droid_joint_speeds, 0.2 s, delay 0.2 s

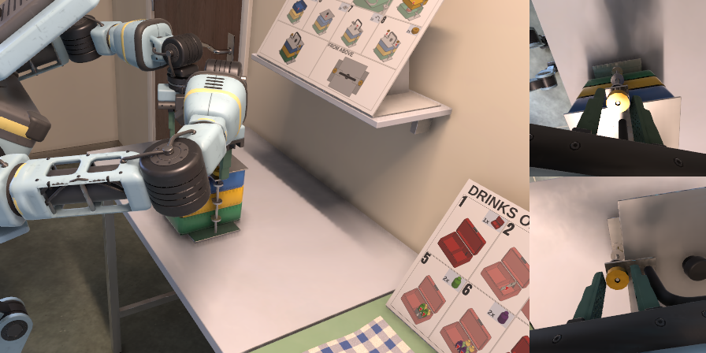R joints 136 40 -86 93 101 -101 -131, 547 -221 174, 1 0 -100, -8 100 0, 33. L joints 141 3 -93 69 -73 95 133, 550 -25 176, 1 1 -100, 92 -40 1, 33. Torso joints 317. Base. Camera 46 -1097 711, 51 72 -48, 84 -54 9

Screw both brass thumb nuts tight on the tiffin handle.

[0.10, 0.02, -0.13, 0.02, 0.06, 0.08, -0.08, 1.00, 0.02, 0.00, 0.01, 0.02, -0.01, 0.01, 0.05, 1.00, -0.008, 0.000, 0.000, 0.00]
